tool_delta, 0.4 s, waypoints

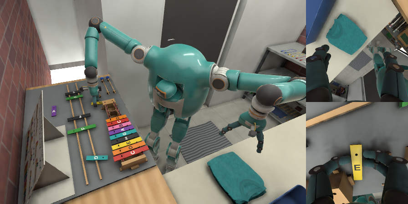R -318 809 903, 0 100 -1, -21 1 98, 27, tips 0 -23 130, 12 21 131, -12 21 131. L 400 566 456, 0 100 0, -89 0 46, 126, tips 0 75 145, 12 -74 147, -12 -74 147. Base. Camera 1646, 5 65 76, 100 -8 0

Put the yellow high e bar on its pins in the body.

R488501478t500499500i500500500m500500500 L500500500500500500500
